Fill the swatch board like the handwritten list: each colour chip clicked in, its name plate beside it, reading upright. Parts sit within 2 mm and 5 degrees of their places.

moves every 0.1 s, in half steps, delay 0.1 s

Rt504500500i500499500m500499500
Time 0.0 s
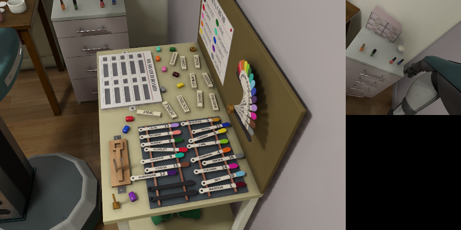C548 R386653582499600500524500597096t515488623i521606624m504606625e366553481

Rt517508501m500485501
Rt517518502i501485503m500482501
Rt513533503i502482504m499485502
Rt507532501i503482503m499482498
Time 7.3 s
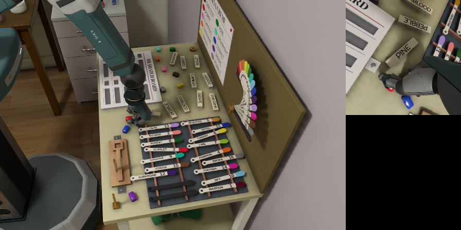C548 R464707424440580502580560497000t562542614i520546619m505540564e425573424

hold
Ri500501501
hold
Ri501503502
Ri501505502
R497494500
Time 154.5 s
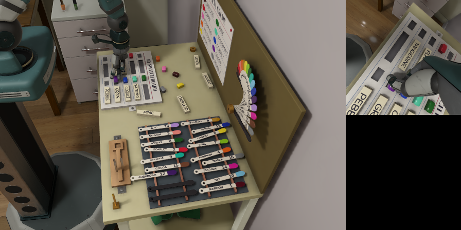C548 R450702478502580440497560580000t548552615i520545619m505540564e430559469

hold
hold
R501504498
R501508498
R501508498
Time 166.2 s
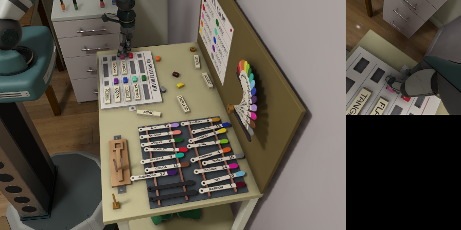C548 R452704518502580440497560580000t549549617i520544619m505540564e425571488

hold
R500502500
hold
hold
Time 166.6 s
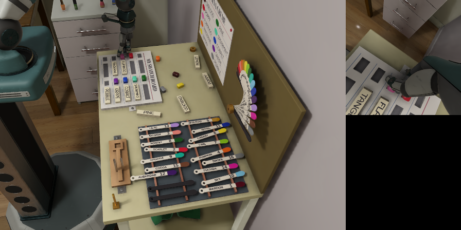C548 R452704518502580440497560580000t549549617i520544619m505540564e425571488

R501502498t505489503
Ri501503501
Rt505489502i501504502
Rt507489500i501505502
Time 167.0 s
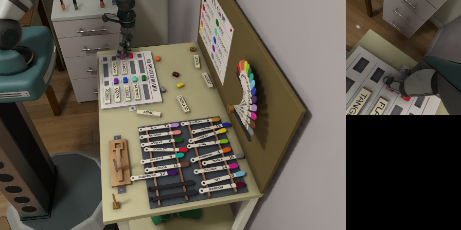C548 R452704518502580440497560580000t553541619i521544619m505540564e425572488

Rt508491499i500504502
Rt508495498
Rt508499497i500502501
Rt508501496i500501501
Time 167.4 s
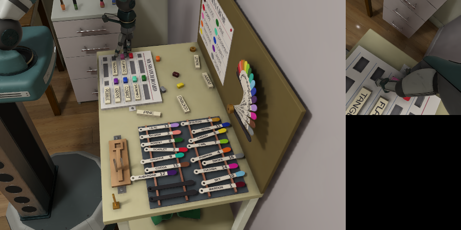C548 R452704518502580440497560580000t562532618i521546620m505540564e425572488

Rt508501496
Rt507501496i500500501
Rt507501496
Rt505501497i500501500
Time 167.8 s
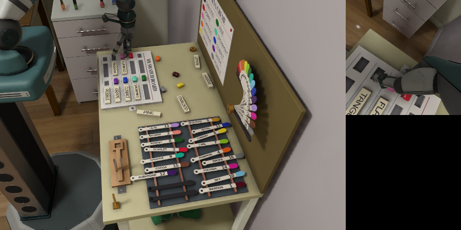C548 R452704518502580440497560580000t572533613i520545620m505540564e425572488

hold
R503500500i500502499
R504496501i500503500
R504488501i500503501
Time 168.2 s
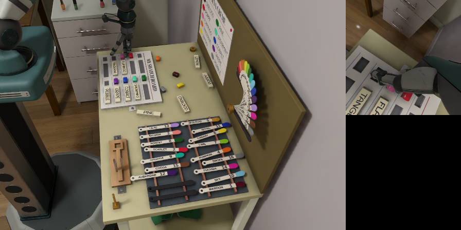C548 R452704518502580440497560580000t576533610i520545619m505540564e425572488

R504478501t495504502i500500501
R512470497t491506503
R526468493500502500500t490507503
R557476486500504500500t492505502i500499499
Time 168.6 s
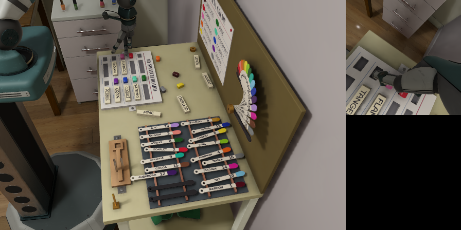C548 R454699518503580440497560580000t570538613i520546620m505540564e425569486

R583488479500506500500t495503501
R598496476500506500500t497502501i500499500
R604500475500508500500
R604500475500508500500
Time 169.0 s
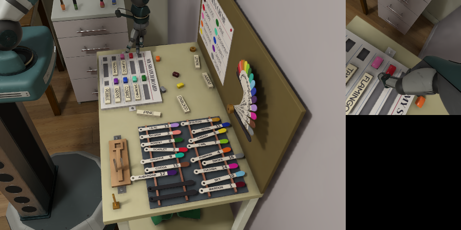C548 R472697514500580440500560580000t563542615i520545619m505540564e434573481

R598500476500506500500
R576500481500504500500
R551500487
R526500493501502498500
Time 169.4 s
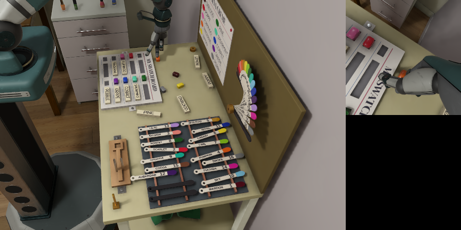C548 R489697509497580439503561579000t563542615i520545620m505540564e441578478

hold
R500500500
hold
Ri501510505
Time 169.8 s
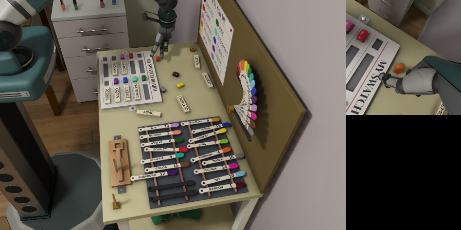C548 R492697509497580440504560580000t563542615i520545620m505540564e442580477

Ri501515505
Ri501513504
Ri500508502
hold
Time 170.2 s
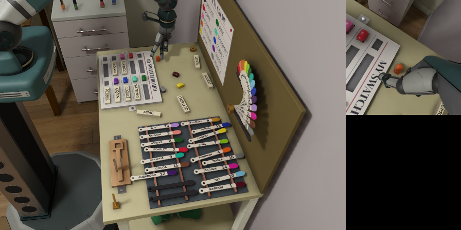C548 R492697509497580440504560580000t563542615i521558625m505540564e442580477

hold
Ri500501500
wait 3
R492498507
R480498515
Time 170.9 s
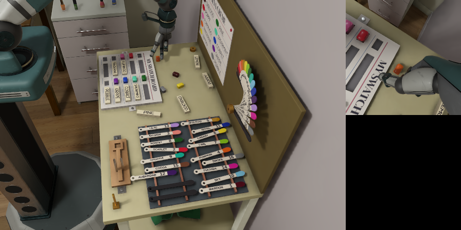C548 R492697509497580440504560580000t563542615i521562626m505540564e442580478

R470500522
R465500528
R467500525
R475502519
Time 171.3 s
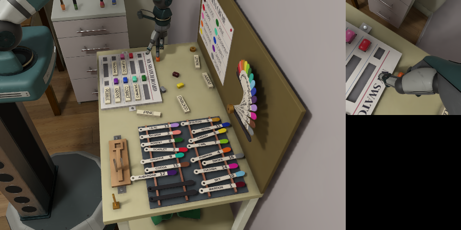C548 R486697514497580440504560580000t563542615i521562626m505540564e439578481

R487512510
R495522503
R500522500
R503514500
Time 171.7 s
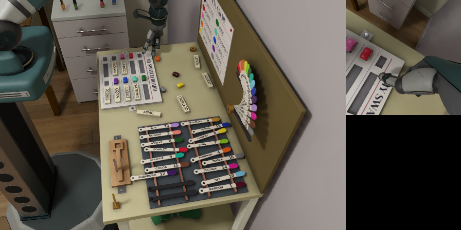C548 R483699516497580440504560580000t563542615i521562626m505540564e438579482

R506508499
R508504499
R513500500
R516498502
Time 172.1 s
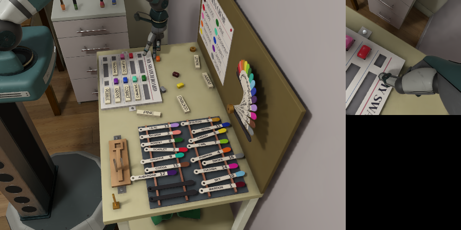C548 R484702516497580440504560580000t563542615i521562626m505540564e439581482

R516500502
R513500500
hold
hold
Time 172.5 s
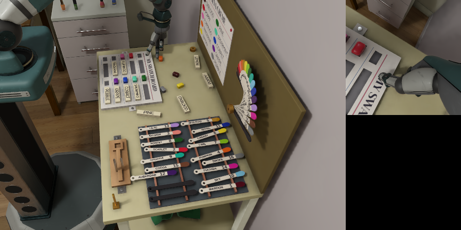C548 R488701516497580440504560580000t563542615i521562626m505540564e441583482

hold
R497496500
R496490499
R496484499
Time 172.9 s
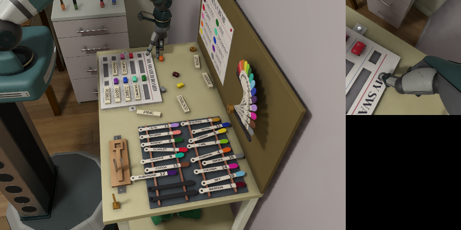C548 R487701516497580440504560580000t563542615i521562626m505540564e440582482

R500482500
R508484509
R518488516
R528492529500498500500
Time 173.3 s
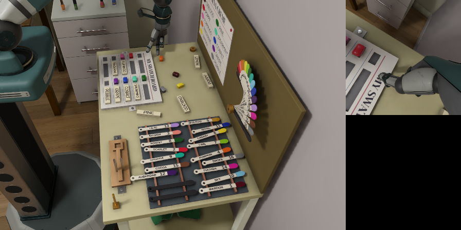C548 R488697518497580440504560580000t563542615i521562626m505540564e440582482

R537496537
R536500536
R529502528
R516500515
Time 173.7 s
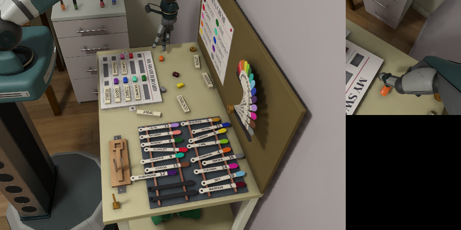C548 R496697525497580440504560580000t563542615i521562626m505540564e442590485

hold
R500500500
hold
Ri500493500
Ri499484495
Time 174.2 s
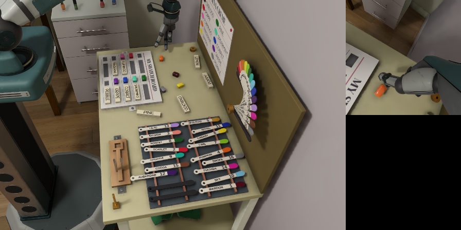C548 R496697525497580440504560580000t563542615i521562626m505540564e443591485

Ri499485494
hold
Ri500497498
hold
hold
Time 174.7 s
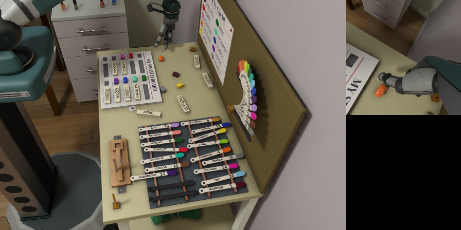C548 R496697525497580440504560580000t563542615i520546620m505540564e443591485

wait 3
R499504492500502500500t500498500
R498510483500504500500
R500514474500508500500
R499514469500508500500t500501500
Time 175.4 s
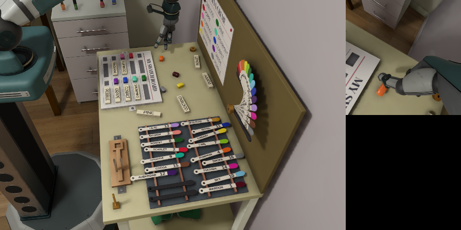C548 R496698523496580440505560580000t563540615i520545620m505540564e443590484

R498512470500508500500
R499512479500506500500t500501500
R500520487t500499500
R501526496
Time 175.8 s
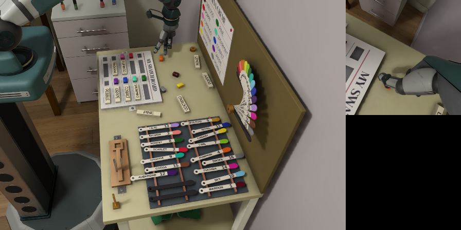C548 R496701518493580440509560579000t563541615i520545620m505540564e444590482

R500524500
R500516500
R500508500t500501500
hold
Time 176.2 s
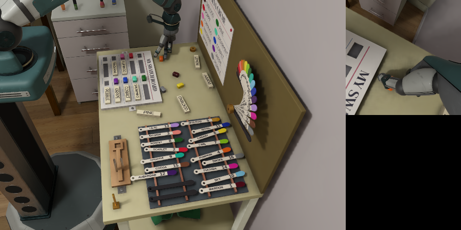C548 R496705518493580440509560579000t563540615i520545620m505540564e445592482

hold
hold
Rt491510500
hold
Rt491509500
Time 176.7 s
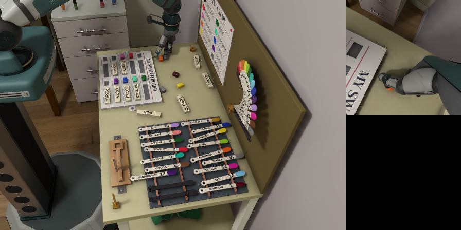C548 R496706518493580440509560579000t558546615i520545620m505540564e445592483

Rt492506500
Rt492504501
Rt493502501
Rt493501502
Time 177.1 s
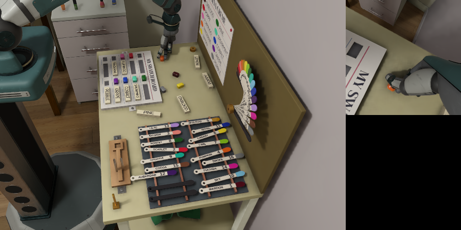C548 R496706518493580440509560579000t550552616i520545620m505540564e445592483

Rt493499502i500499500
Rt493498503
Rt493497503
Rt493497503
